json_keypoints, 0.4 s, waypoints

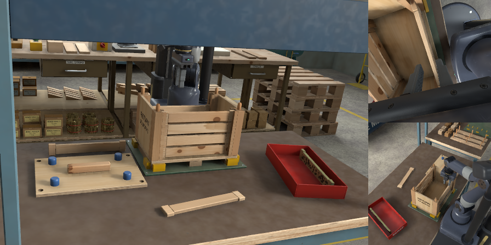R 254 -101 255, 0 -1 -100, -100 0 0, 28. Base. Camera 1649 -642 635, -87 36 -34, 35 93 10
{"arm": {"points": [253.7, -100.1, 375.3, 277.7, -100.8, 255.3, 229.5, -100.9, 255.4]}, "base": [0.0, 0.0, 0.000]}

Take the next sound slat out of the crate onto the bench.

{"arm": {"points": [254.4, -94.7, 264.7, 278.3, -94.4, 144.6, 230.1, -94.6, 144.7]}, "base": [0.0, -0.1, 0.000]}
